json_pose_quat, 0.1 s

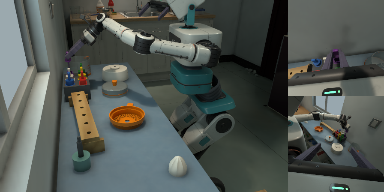R 218 -307 338, 64 64 -42, 74 -67 11, 128. L 709 -19 189, 76 7 -65, 9 -100 0, 21. Base. Camera 554 1277 546, -17 -89 -43, -98 19 0
{"right": {"position": [0.218, -0.307, 0.338], "rotation": [0.174, -0.759, -0.369, -0.508], "gripper": 0.128}, "left": {"position": [0.709, -0.019, 0.189], "rotation": [0.019, -0.907, -0.038, -0.419], "gripper": 0.021}, "base": [0.000, 0.000, 0.000]}

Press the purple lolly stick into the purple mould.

{"left": {"position": [0.710, -0.020, 0.158], "rotation": [0.018, -0.907, -0.038, -0.420], "gripper": 0.000}}
